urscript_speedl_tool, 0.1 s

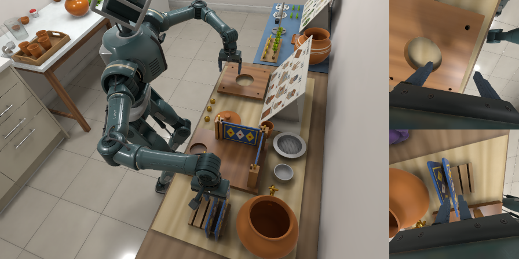R -16 784 333, 0 100 0, -94 0 33, 20. L 117 871 1117, 1 100 0, -94 1 34, 96. Base. Camera 955, -7 78 63, 100 9 0

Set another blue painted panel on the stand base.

speedl(in_tool([0.011, -0.005, 0.000, -0.01, -0.03, 0.03]), a=5) # right
rq_move(210) # right
speedl(in_tool([0.000, 0.000, 0.000, 0.00, 0.00, 0.00]), a=5) # left
rq_move(32) # left
set_base([0.000, 0.000, 0.00])
